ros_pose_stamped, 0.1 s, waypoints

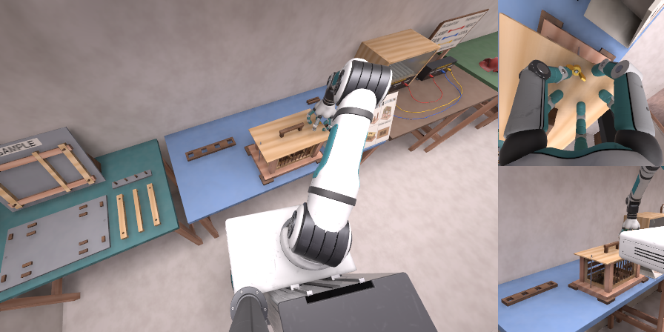R 625 -326 228, 0 1 -100, -98 22 0, 63, tips 0 -36 146, 38 -12 147, 24 33 147, -24 34 147, -39 -13 146. Base. Camera 7 173 1004, 49 -10 -87, -19 -98 0
pose: {position: {x: 0.6254, y: -0.3260, z: 0.2280}, orientation: {x: -0.625, y: 0.780, z: 0.003, w: 0.001}}
gripper: {position: 0.0632}
thumb: {thumb_x: 0.0000, thumb_y: -0.0363, thumb_z: 0.1458}
index: {index_x: 0.0385, index_y: -0.0124, index_z: 0.1467}
middle: {middle_x: 0.0243, middle_y: 0.0329, middle_z: 0.1468}
ring: {ring_x: -0.0244, ring_y: 0.0336, ring_z: 0.1467}
little: {little_x: -0.0391, little_y: -0.0126, little_z: 0.1465}
base: {forward: 0.0000, left: 0.0000, turn_left: 0.000}

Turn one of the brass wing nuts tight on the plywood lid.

pose: {position: {x: 0.6243, y: -0.3430, z: 0.2276}, orientation: {x: -0.628, y: 0.778, z: -0.001, w: 0.000}}
gripper: {position: 0.0666}
thumb: {thumb_x: 0.0000, thumb_y: -0.0422, thumb_z: 0.1465}
index: {index_x: 0.0388, index_y: -0.0125, index_z: 0.1468}
middle: {middle_x: 0.0245, middle_y: 0.0335, middle_z: 0.1469}
ring: {ring_x: -0.0252, ring_y: 0.0344, ring_z: 0.1467}
little: {little_x: -0.0387, little_y: -0.0126, little_z: 0.1464}
base: {forward: -0.0001, left: 0.0002, turn_left: 0.000}
